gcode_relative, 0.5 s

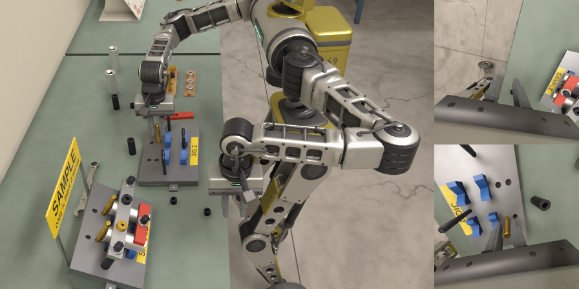R 409 18 69, 1 -1 -100, 100 -10 1, 20. L 240 450 173, 0 0 -100, 100 -10 0, 26. Base. Camera 355 1099 924, -9 -76 -65, -99 12 0

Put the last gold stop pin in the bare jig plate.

T1 G91 G1 X-0.3 Y-4.4 Z50.4
